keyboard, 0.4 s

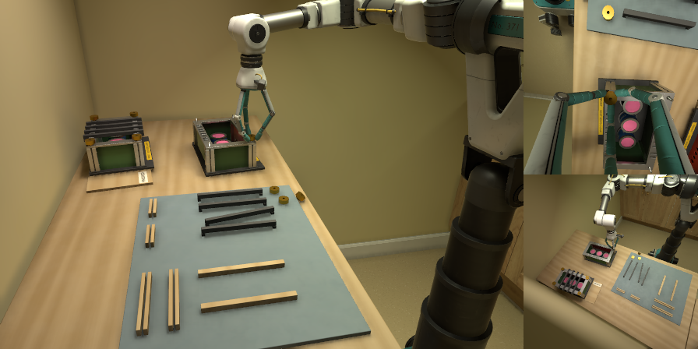R -27 413 1088, 0 100 0, -99 0 17, 20, tips 0 -16 199, 13 7 199, -16 10 199. Base. Camera 521, 0 44 90, 100 -1 0

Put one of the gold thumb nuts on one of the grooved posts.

> a1 w1 e49 x15
